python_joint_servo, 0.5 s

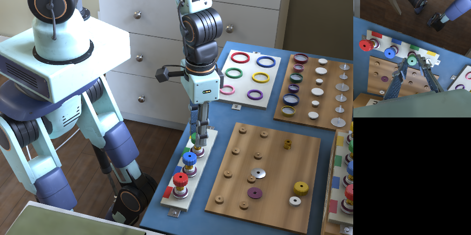R joints -38 29 -31 128 30 30 108, 399 68 81, 1 0 -100, -82 57 0, 31. Torso joints 373. Base. Camera 949 -699 873, -49 61 -62, 78 63 0
arm.servo_j([-0.658, 0.507, -0.542, 2.231, 0.529, 0.521, 1.881])
arm.gripper.move(0.031)
torso.move(0.373)
base.move(0.000, 0.000, 0.000)

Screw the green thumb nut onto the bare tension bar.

arm.servo_j([-0.775, 0.547, -0.678, 2.237, 0.669, 0.556, 2.340])
arm.gripper.move(0.019)
